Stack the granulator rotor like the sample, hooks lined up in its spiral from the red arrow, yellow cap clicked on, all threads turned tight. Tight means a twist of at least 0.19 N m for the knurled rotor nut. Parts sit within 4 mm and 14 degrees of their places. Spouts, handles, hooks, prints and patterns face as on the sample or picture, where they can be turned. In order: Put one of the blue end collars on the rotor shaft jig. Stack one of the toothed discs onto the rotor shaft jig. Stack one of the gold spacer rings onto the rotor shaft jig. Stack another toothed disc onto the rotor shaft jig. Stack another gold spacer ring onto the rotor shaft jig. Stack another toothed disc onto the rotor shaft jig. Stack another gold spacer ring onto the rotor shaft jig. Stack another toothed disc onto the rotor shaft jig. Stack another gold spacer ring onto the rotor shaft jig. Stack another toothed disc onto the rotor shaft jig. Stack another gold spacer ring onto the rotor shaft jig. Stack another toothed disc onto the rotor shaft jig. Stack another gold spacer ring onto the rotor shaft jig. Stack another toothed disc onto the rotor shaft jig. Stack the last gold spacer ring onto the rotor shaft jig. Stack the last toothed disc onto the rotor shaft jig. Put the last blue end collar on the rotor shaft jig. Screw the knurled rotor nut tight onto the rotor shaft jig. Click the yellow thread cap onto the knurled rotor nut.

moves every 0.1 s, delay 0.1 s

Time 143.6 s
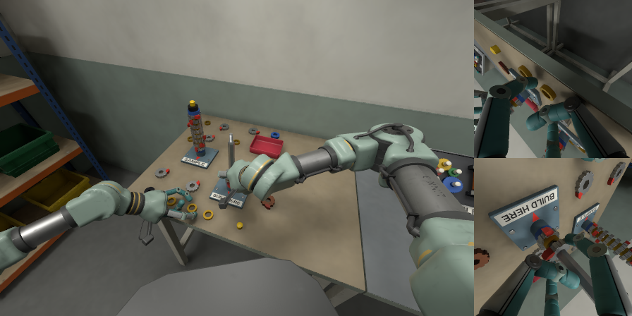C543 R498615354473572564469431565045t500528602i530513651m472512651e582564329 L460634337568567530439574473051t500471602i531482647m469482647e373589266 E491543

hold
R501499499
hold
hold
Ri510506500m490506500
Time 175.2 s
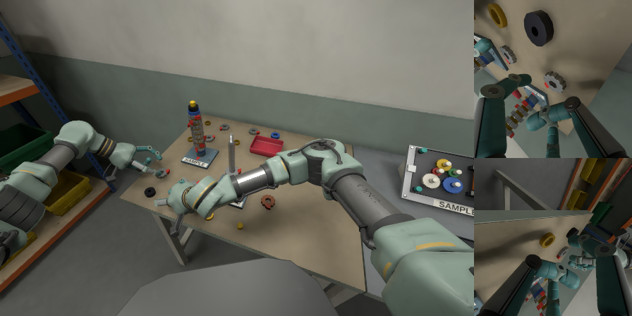C543 R448627342440567544446426540050t500528602i531518647m469518646e551575331 L423627375565574516428567482066t500472602i541476647m460477647e393575296 E491543

R502513497
R502516498
R502514498
R501511498
hold
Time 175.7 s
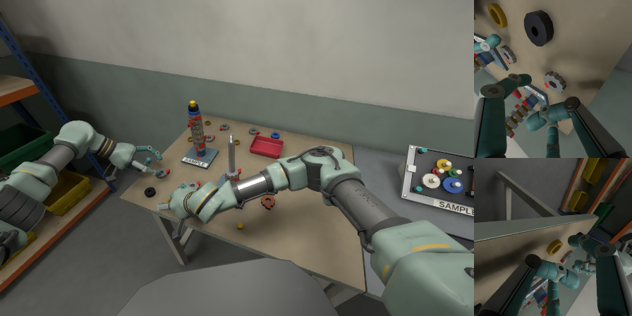C543 R448633342440567544446426540050t500528602i531518647m469518646e551580330 L423627375565574516428567482066t500472602i541476647m460477647e393575296 E491543

R501502499
hold
hold
hold
Ri496497500m504498501
Ri497498501m503498501
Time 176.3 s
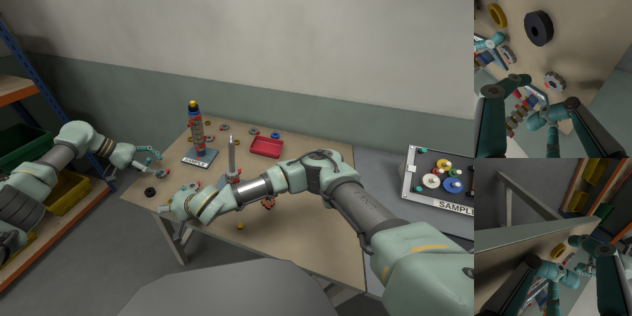C543 R448634342440567544446426540049t500528602i530518647m470518647e551581329 L423627375565574516428567482066t500472602i541476647m460477647e393575296 E491543

Ri497498501m503498501
Ri497498501m503498501
Ri497498501m503498501
Ri497498501m503498501
Ri497498501m503498501
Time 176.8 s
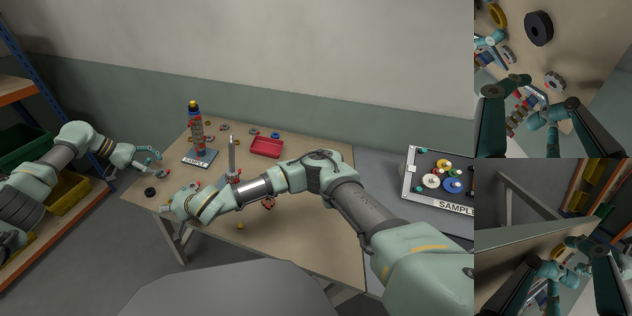C543 R448634342440567544446426540042t500528602i526515649m474515648e551581329 L423627375565574516428567482065t500472602i541476647m460477647e393575296 E491543

Ri497498501m503498501
Ri497498501m503498501
Ri497498501m503498501
hold
Ri496497500m503498501
Rm504498500
R501499499
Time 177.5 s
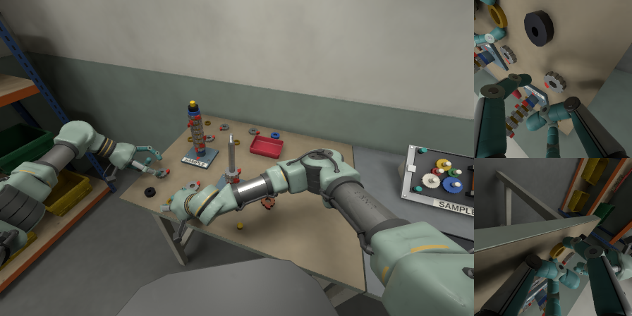C543 R448634342440567544446426539037t500528602i522513651m477513651e551580330 L422627376565574516428567482065t500472602i541476647m460477647e393575296 E491543

R501496499m504497499
R501491499e498491503
R502483499m503498499e500485505
R505475500i497500499e503480506
R513464502m503500499e512474507
R521454504e520465508
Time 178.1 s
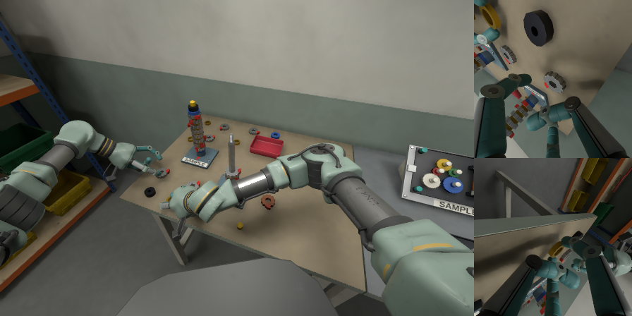C543 R449628342440567544446426540035t500528602i522511651m478511651e553574331 L423627375565574516428567482065t500472602i541476647m460477647e393575296 E491543

R528446505e528456508
R531442506m503501500e531451506
R531441506e530450502
R531440506e531451499
R531440507e533450495
